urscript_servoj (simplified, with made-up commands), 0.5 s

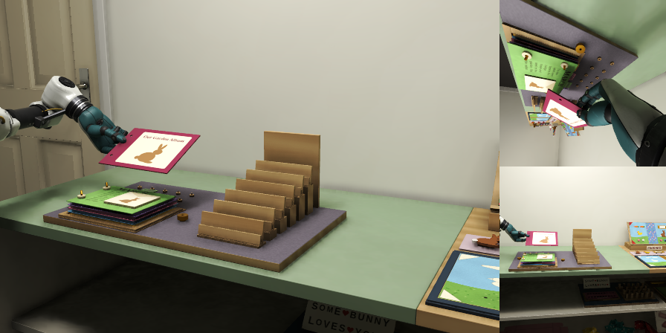R joints 22 0 67 -54 -95 -55, 412 -408 162, -42 -91 -4, 38 -13 -91, 0, tips 14 42 124, 22 55 125, 5 54 125, -10 43 56, -22 42 51. Torso joints 432. Base. Camera -793 -989 400, 95 21 -23, 21 -98 -1
servoj([0.3824, 0.0071, 1.1768, -0.9352, -1.6636, -0.9636])
rq_move(255)
set_thumb([0.014, 0.042, 0.124])
set_index([0.022, 0.055, 0.125])
set_middle([0.005, 0.054, 0.125])
set_ring([-0.010, 0.043, 0.056])
set_little([-0.022, 0.042, 0.051])
set_torso([0.432])
set_base([0.000, 0.000, 0.0000])

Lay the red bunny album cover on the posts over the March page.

servoj([0.3361, -0.0987, 1.0045, -0.9361, -1.8116, -1.0783])
set_thumb([0.017, 0.068, 0.111])
set_index([0.020, 0.041, 0.119])
set_middle([0.005, 0.041, 0.118])
set_little([-0.021, 0.042, 0.051])
